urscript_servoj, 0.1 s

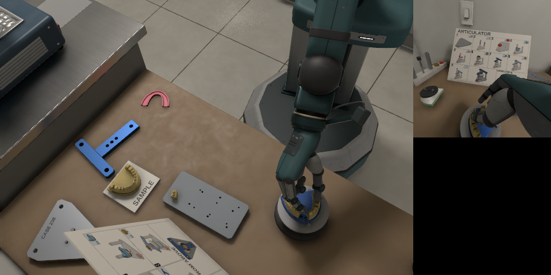R joints -5 23 108 -2 49, 687 86 104, 32 48 -82, 85 -53 2, 11, tips 15 28 124, 15 66 126, 6 44 74. Torso joints 491. Camera 987 71 797, -45 -27 -85, -39 92 -9
servoj([-0.0808, 0.4095, 1.8870, -0.0294, 0.8505])
rq_move(225)
set_thumb([0.015, 0.028, 0.124])
set_index([0.015, 0.066, 0.126])
set_middle([0.006, 0.044, 0.074])
set_torso([0.491])

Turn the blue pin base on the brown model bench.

servoj([-0.0792, 0.4087, 1.8925, -0.0361, 0.8852])
rq_move(226)
